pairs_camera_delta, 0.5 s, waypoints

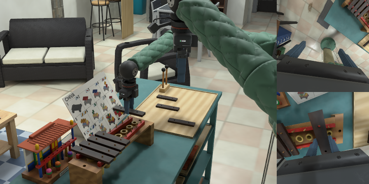R -45 86 1728, 0 91 41, 46 -36 81, 35. L 124 -63 1043, 0 91 41, 7 -40 91, 110. Base. Camera 1003, 0 -91 -41

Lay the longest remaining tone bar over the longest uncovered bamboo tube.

R: position x=-44 y=+52 z=-91 rotation rx=+0.4 ry=+1.9 rz=+1.2 grip=-35 | L: position x=+0 y=+1 z=-1 | base forward=+0 left=+0 turn_left=+0.0
